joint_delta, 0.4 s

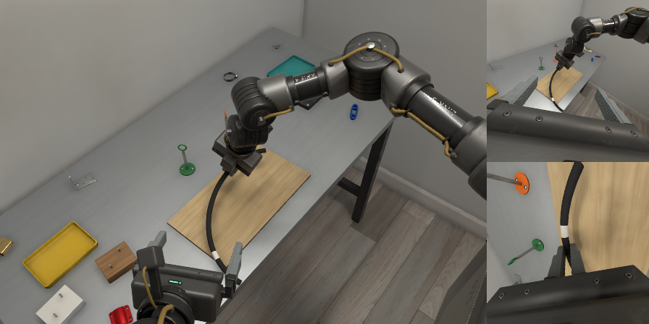R joints 93 28 -108 80 -65 -13 50, 673 -263 878, 36 -6 -93, -93 -5 -35, 11. L joints 71 37 -43 135 -65 -16 -69, 476 45 1135, 40 -83 -39, -90 -43 -1, 110. Torso joints 709. Camera 220 241 1688, 41 -51 -76, -81 -59 -4

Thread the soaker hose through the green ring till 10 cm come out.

R506486487505554513331489
